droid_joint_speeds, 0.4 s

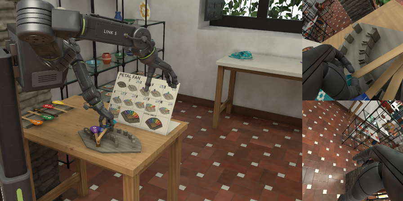R joints 45 131 -49 128 111 -39 5, 336 -451 1299, 0 0 -100, 100 0 0, 81, tips 13 -10 103, 18 89 104, 3 90 105, -11 90 102, -24 88 86. L joints 68 39 -128 105 1 -27 85, 374 87 897, -8 -6 -99, -71 71 2, 4, tips 14 -27 90, 15 -49 92, 6 -38 52, -8 -36 47, -18 -35 43. Torso joints 929. Base. Camera -235 -1300 1639, 50 79 -36, 85 -53 2

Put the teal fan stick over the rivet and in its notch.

[0.00, 0.00, 0.00, 0.00, 0.00, 0.00, 0.00, 0.00, 0.000, 0.000, 0.000, 0.000, 0.000, 0.000, 0.000, 0.000, 0.000, 0.000, 0.000, 0.000, 0.000, 0.000, 0.000, -0.04, 0.00, 0.03, -0.03, -0.04, -0.01, 0.00, 1.00, 0.000, 0.000, 0.000, 0.000, 0.000, 0.000, 0.000, 0.000, 0.000, 0.000, 0.000, 0.000, 0.000, 0.000, 0.000, 0.000, 0.000, 0.000, 0.000]
